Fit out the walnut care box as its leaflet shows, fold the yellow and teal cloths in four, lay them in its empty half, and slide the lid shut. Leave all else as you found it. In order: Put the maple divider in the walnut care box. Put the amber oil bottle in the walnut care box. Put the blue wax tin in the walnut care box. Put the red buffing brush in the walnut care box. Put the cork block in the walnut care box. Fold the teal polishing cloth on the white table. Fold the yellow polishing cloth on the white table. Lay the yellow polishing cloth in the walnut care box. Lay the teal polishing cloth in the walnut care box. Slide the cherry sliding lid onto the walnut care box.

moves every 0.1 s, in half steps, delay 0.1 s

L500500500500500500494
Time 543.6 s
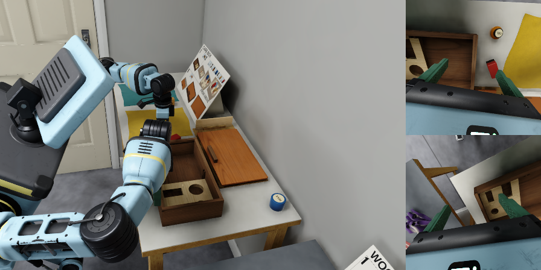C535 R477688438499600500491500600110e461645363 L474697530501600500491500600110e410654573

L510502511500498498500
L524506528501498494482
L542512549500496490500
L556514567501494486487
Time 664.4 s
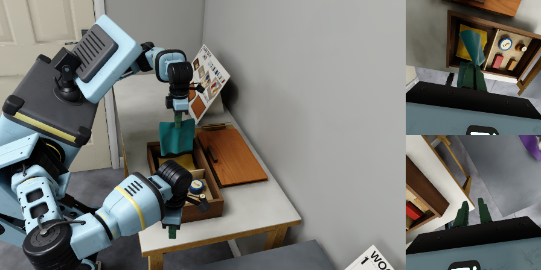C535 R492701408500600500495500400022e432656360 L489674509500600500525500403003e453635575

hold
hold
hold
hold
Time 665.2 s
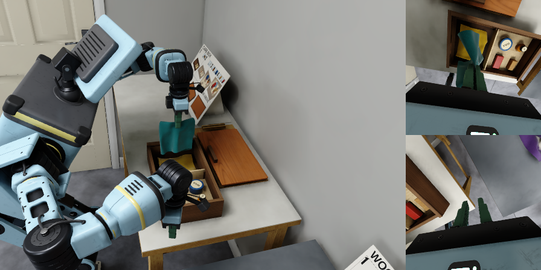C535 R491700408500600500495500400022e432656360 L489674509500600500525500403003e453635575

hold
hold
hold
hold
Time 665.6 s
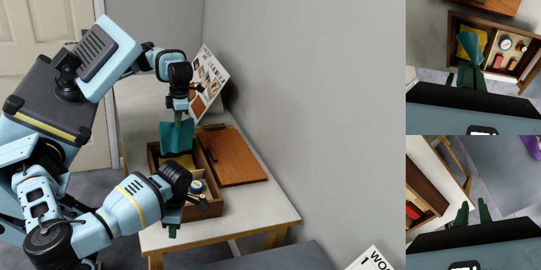C535 R491700408500600500495500400022e432656360 L489674509500600500525500403003e453635575

hold
hold
hold
hold
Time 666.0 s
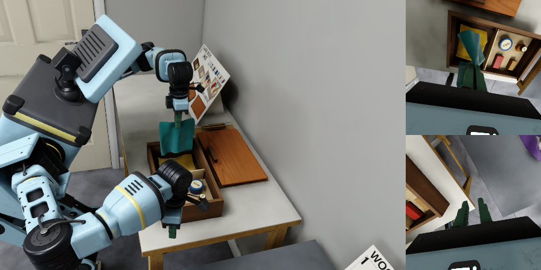C535 R491700408500600500495500400022e432656360 L489674509500600500525500403003e453635575

hold
hold
hold
hold
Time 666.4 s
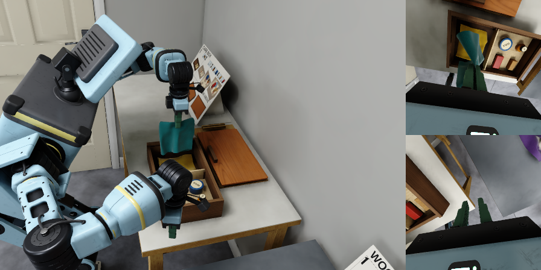C535 R491700408500600500495500400022e432656360 L489674509500600500525500403003e453635575

hold
hold
hold
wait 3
L505518489
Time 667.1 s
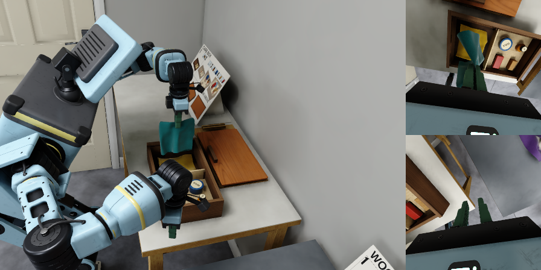C535 R491700408500600500495500400022e432656360 L489674509500600500525500403003e453635575

L510538476
L512552466500498500500
L513556460
L513560460e514524466
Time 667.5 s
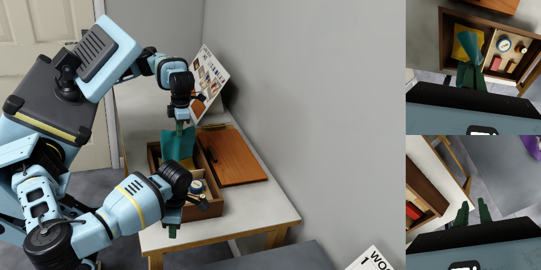C535 R492701408500600500495500400022e432656360 L492684502500600500526500403003e456640570

L511560463500500498500
L503560488
L496558518
L490556541
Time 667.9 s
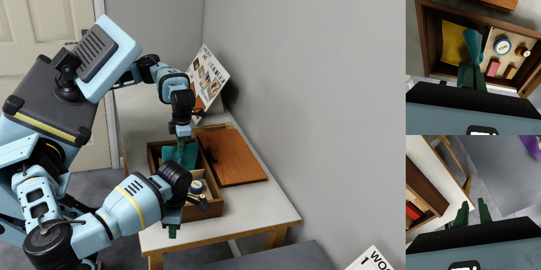C535 R491701408500600500495500400022e432656360 L493695498500600500526500404003e458645566

L487552548
L487552548e495520548
L487554546e494520544
L487554546e492520545
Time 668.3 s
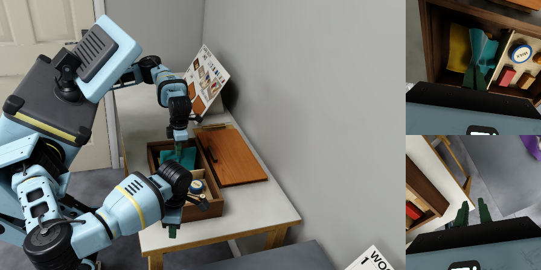C535 R491701408500600500495500400022e432656360 L490707508501600500526500404003e457650577

L487554546
L488550544
L489546540
L490536533
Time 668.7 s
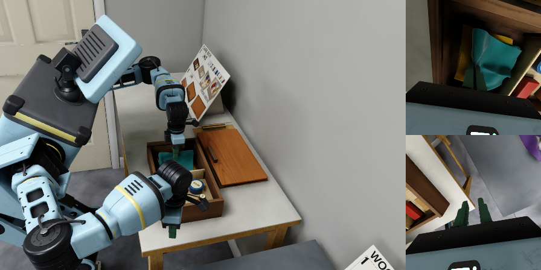C535 R491700408500600500495500400022e432656360 L487719519501600500526500404003e455657589

L492526527500500500519
L496512516
hold
hold
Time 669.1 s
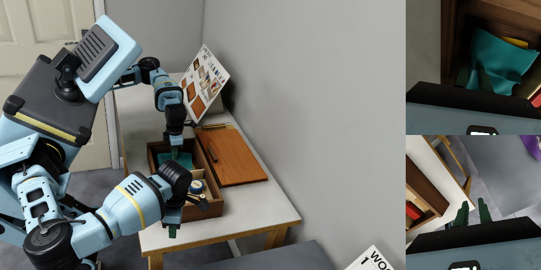C535 R491700408500600500495500400022e432656360 L486723523501600500526500404022e453659592

hold
hold
R509500523500510500500 L500474500
R518498547500522500503 L500446500
R528498572500534500500 L502420500e492454500
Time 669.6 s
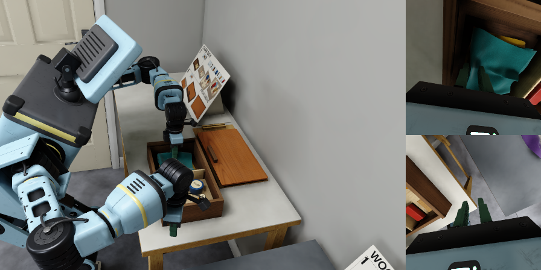C535 R493701411500600500490500401022e433655360 L486719522501600500526500404022e453658592

R536498591500542500503 L500410500
R541500598500546500500 L500420500
R540500602500548500500 L500444500
R540498602502548500500e564478577 L500470500
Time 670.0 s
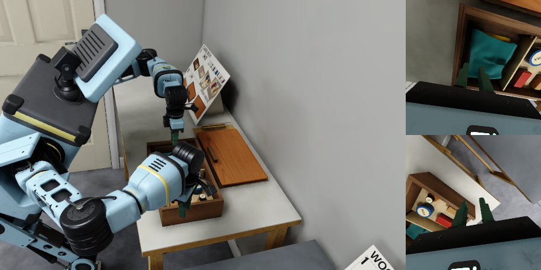C535 R501700433499600500455499410028e450650375 L486701523501600500526500404022e451648592

R540498604502550500505e559476582
R540496600500550498500 L500500500
R540498602500548498500
R540500602500548500500
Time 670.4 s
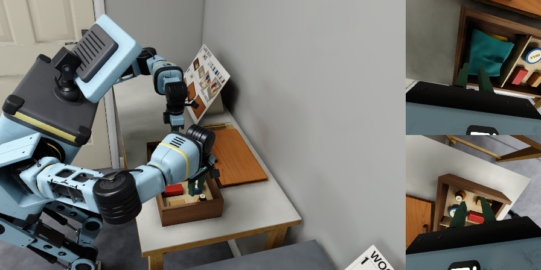C535 R509700452500600500429500429033e460646389 L486699522501600500526500404022e451647591

R540498602500548500504
R540496602500548500500
R540498600500548498500
R539498597500546498500
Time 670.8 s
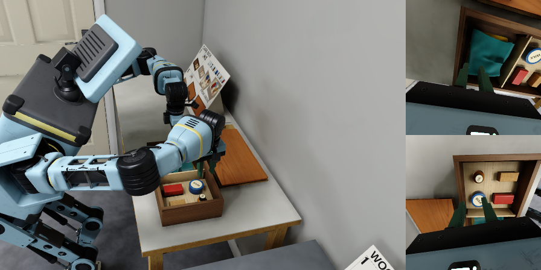C535 R517699474499600500409499459037e469645411 L486699523501600500526500404022e451647591

R536498593502544499503
R528500572502534500500
R521500550500524500500
R513498526500514498500
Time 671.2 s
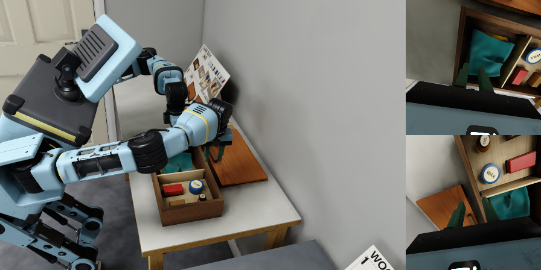C535 R524699492499600500401499486040e472647433 L486699523501600500526500404022e451647591

hold
hold
hold
B500501501
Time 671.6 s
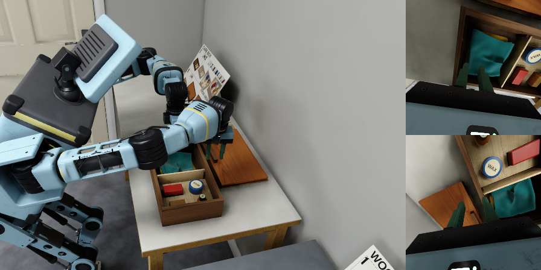C535 R525699494500600500400500491040e472647438 L486699522501600500526500404022e451647591

B503503511
B507507529
B511512546
L503502505500500502500 B512514553
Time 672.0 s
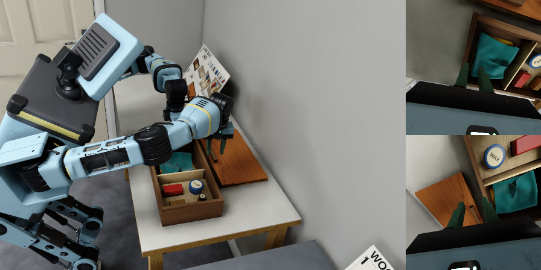C535 R526699505500600501401500485040e475647443 L486699531501600500532500405022e449647596

B512514551
B509510539
B504505520
R499500496500500500500
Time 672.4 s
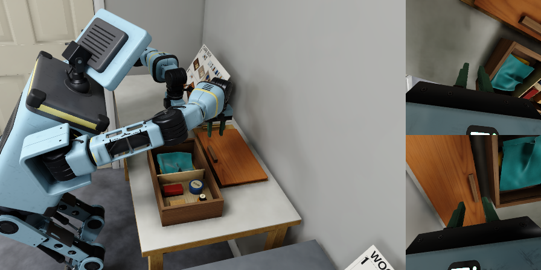C535 R527699533500600500404500472040e485647466 L484700553500600499544500410022e437648613

hold
R500500498
hold
hold
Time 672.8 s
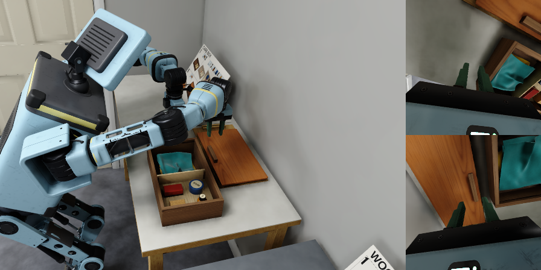C535 R526699532500600500404500472040e485647467 L483699552500600500544500410022e436648614

hold
hold
R498516500
R498536500
R497554497500502500500
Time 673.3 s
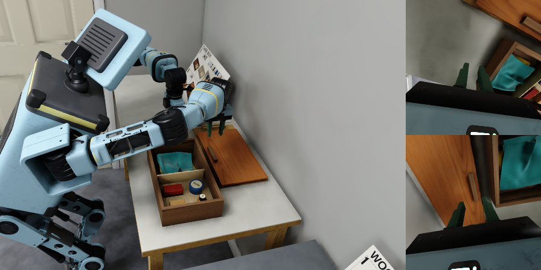C535 R526700532500600500404500472040e485648467 L483699553500600500544500410022e436647614

R495558497
R495552497
R499538498
R500520500
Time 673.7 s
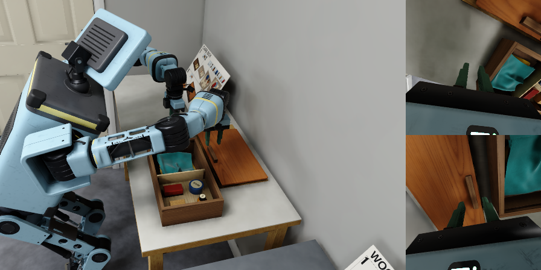C535 R525712531500600500404500473040e487653465 L483699553500600500544500410022e436648614

R500506500
hold
hold
R500514498
R503528497
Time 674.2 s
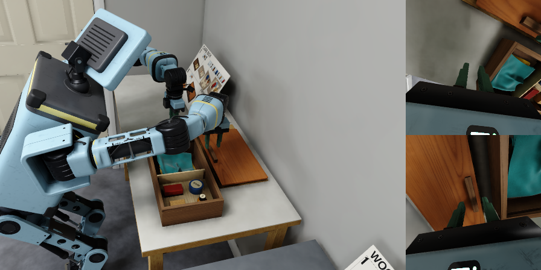C535 R525714531500600500404500473040e487654464 L483699553500600500544500410022e436647614

R503538497
R502538499
R500536500
R500528500
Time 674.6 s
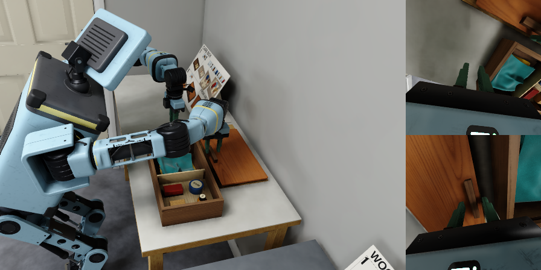C535 R526722531500600500404500473040e488658464 L483699553500600500544500410022e436648614

R500518502
hold
hold
R500498498498502500460
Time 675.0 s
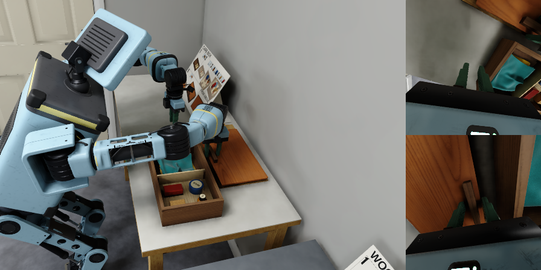C535 R526725531500600500404500473040e488660464 L483699553500600500544500410022e436647614

hold
R500500500500500500500
hold
hold
hold
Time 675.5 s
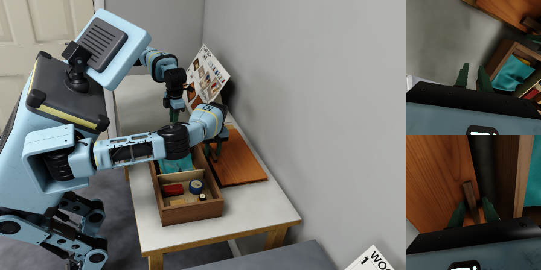C535 R526725531500600500404500473040e488659464 L483699553500600500544500410022e436647614

hold
hold
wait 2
R500482500
R500462498
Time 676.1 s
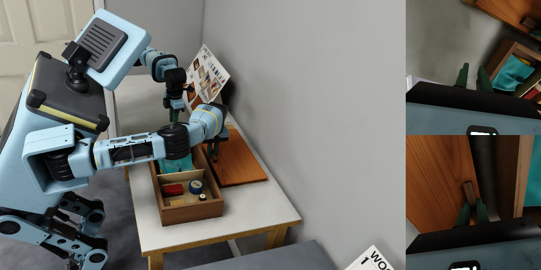C535 R526725531500600500404500473016e488659464 L483699553500600500544500410022e436648614

R499440496
R493426486
R484418470
R477420449
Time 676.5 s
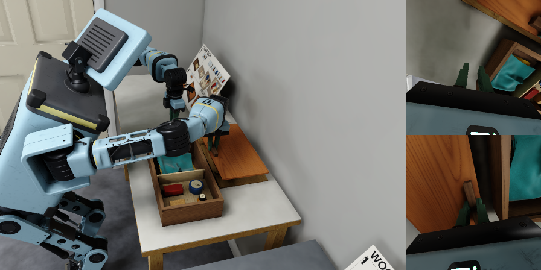C535 R525714529499600499404499473016e488654462 L483699553500600500544500410022e436647614

R467436429
R462454417
R457472410e490474395
R456482408e484480394
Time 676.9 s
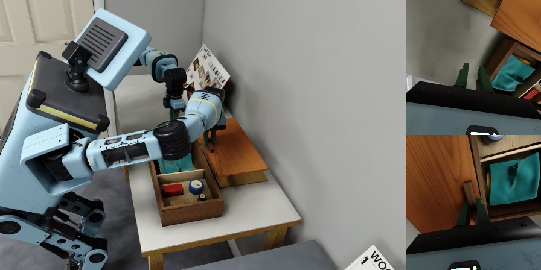C535 R518700513500600500404499473016e487644439 L483699553500600500544500410022e436648614

R454492405e479490395
R454498405e473496395
R453506403500500500500e469506396
R455506403e462510397
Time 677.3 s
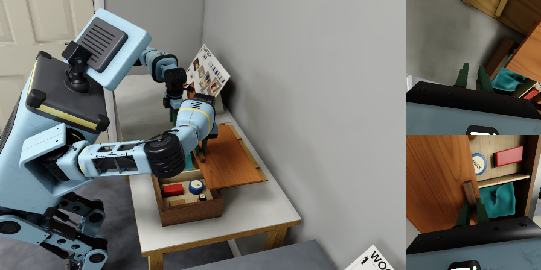C535 R509699495499600500404499473016e483642423 L483700553500600500544500410022e436648614

R454508405e459514404
R454508405e452520405
R454510405e446522407
R456508408e440524412
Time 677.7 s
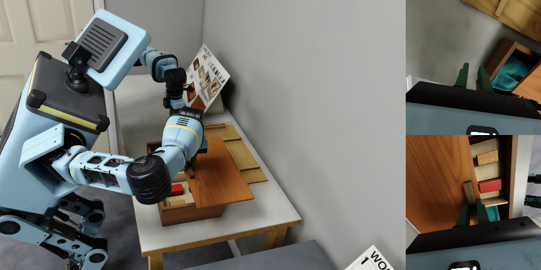C535 R499701472499600500404499473016e472647397 L483699553500600500544500410022e436648614

R460506417e442528423
R465504428e446530434
R476502445e456520453
R482500461
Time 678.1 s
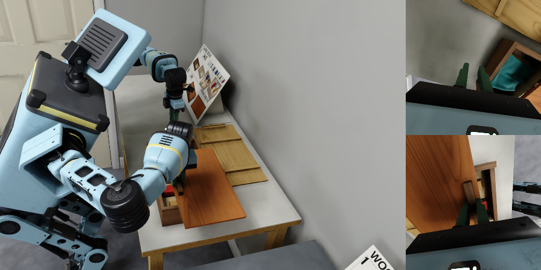C535 R491702457499600500404499473016e463651385 L483699553500600500544500410022e436647614

R492498482
R497500495
R500500500500500498500
hold
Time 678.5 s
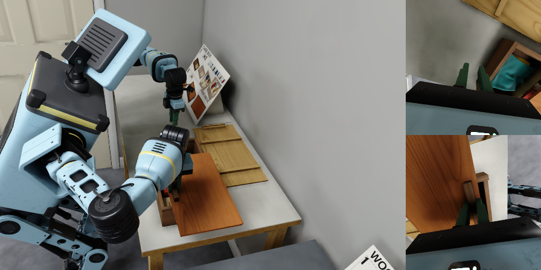C535 R489702452499600500404499473016e459653381 L483699553500600500544500410022e436647614

hold
B495503500
B486509500
B476516499
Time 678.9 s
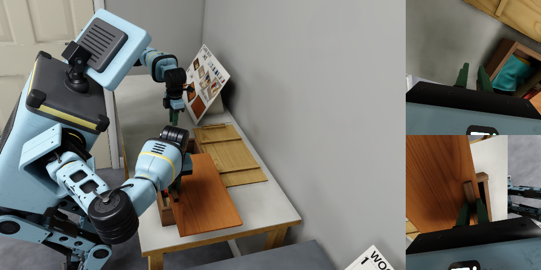C535 R488703452499600500404499473016e458653381 L483700553500600500544500410022e435647614

B466522499
B459526499
B452530499
B448533499
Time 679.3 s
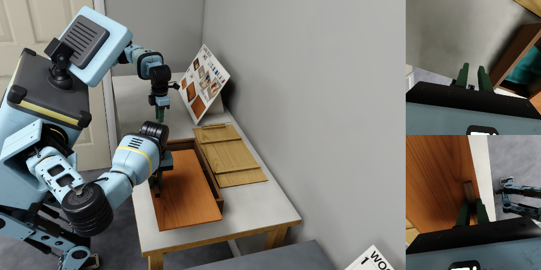C535 R470702457499600500404499473016e442653385 L465700558500600500544500410022e420647618

B446535499
B446535499
B447534499
B450532499
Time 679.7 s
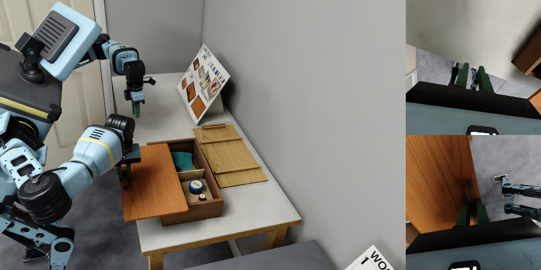C535 R443702464499600500404499474016e416653393 L438699565500600500543500410022e395647625

B455529499
B461525499
B470520499
B479514500
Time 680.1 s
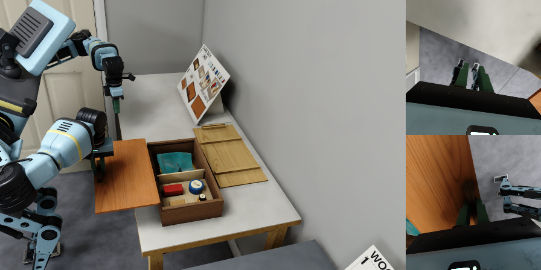C535 R421702470499600500403499474016e393653399 L417699571500600500543500410022e372647632

B489507500
hold
hold
hold
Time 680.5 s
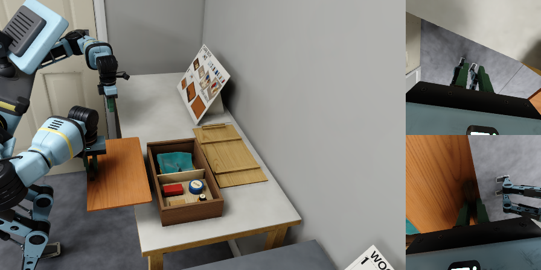C535 R417702471499600500403499474016e386653401 L413699572500600500543500410022e366647634

hold
hold
hold
hold
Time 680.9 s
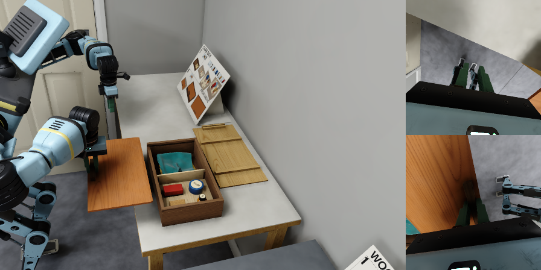C535 R417702471499600500403499474016e386653401 L412699572500600500543500410022e366647634

R500514492
R498532483500502498500
R497540487
R499536496
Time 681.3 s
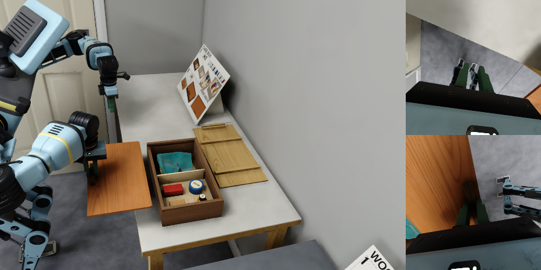C535 R417707469499600500403499475016e385655400 L412699572500600500543500410022e366647634

R500520500
R500506500
hold
hold
R512500503
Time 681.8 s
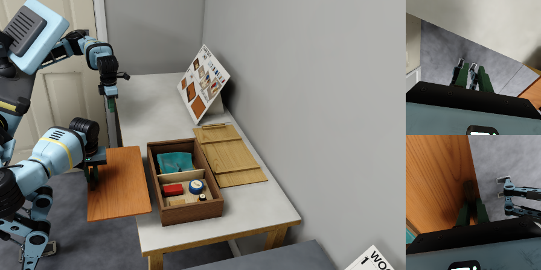C535 R417711469499600500403499475016e384657399 L412699572500600500543500410022e366647634

R523500505
R527500506
R526500504
R523500505
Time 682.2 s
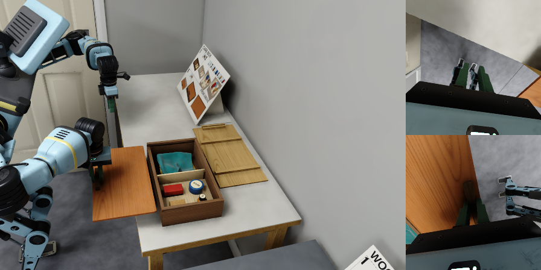C535 R421711470499600500403499475016e386657401 L412699572500600500543500410022e366647634

R521500505
R521498505
R521498505
R523500507
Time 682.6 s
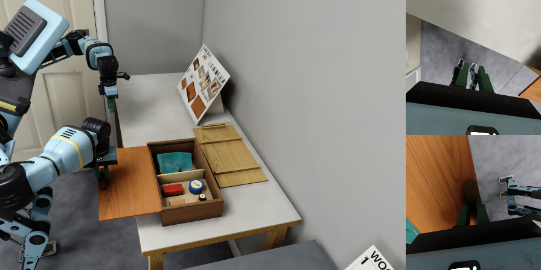C535 R426712471499600500403499475016e389656403 L412699572500600500543500410022e366647634

R521500507
R514500503e504488507
R504498501500498498500e501490504
Re498496500
